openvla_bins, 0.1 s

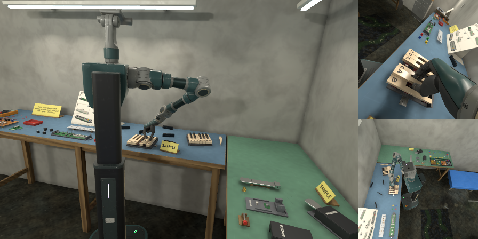R -214 127 1437, -9 98 18, -97 -13 19, 8, tips 15 34 124, 24 57 126, 6 57 125, -10 43 56, -22 42 51. Base. Camera 590, 5 -96 -28

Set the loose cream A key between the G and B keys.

128 129 128 125 128 129 0 128 128 128 128 128 128 128 128 128 128 128 128 128 128 128 128 128 128
